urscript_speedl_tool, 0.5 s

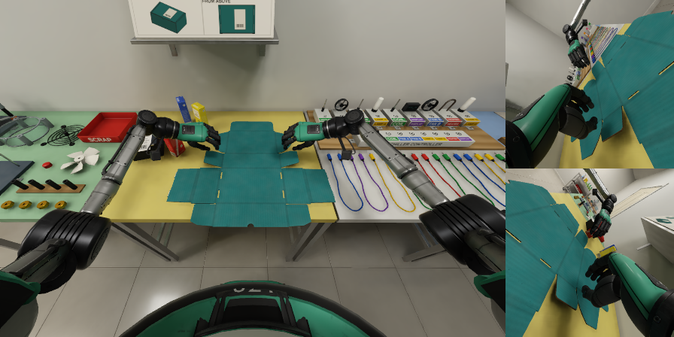R 150 460 484, -28 90 33, -96 -30 0, 19, tips 16 35 122, 21 70 125, 4 70 125, -12 70 122, -27 72 109. L -161 461 484, 28 90 33, -95 30 -1, 19, tips 16 -35 122, 21 -70 125, 4 -70 125, -12 -70 122, -28 -72 109. Base. Head 0 48. Camera 1391, 0 77 64, 100 0 0

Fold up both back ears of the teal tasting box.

speedl(in_tool([0.025, -0.061, 0.082, -0.05, 0.00, 0.02]), a=5) # right
rq_move(174) # right
set_thumb([-0.003, -0.023, 0.005]) # right
set_index([0.000, 0.000, 0.000]) # right
set_middle([0.000, 0.000, 0.000]) # right
set_ring([0.000, 0.000, 0.000]) # right
set_little([0.000, 0.000, 0.000]) # right
speedl(in_tool([0.023, 0.063, 0.081, 0.06, 0.00, -0.02]), a=5) # left
rq_move(175) # left
set_thumb([-0.002, 0.023, 0.005]) # left
set_index([0.000, 0.000, 0.000]) # left
set_middle([0.000, 0.000, 0.000]) # left
set_ring([0.000, 0.000, 0.000]) # left
set_little([0.000, 0.000, 0.000]) # left
set_base([0.000, 0.000, 0.000])
set_head([0.00, 0.00])
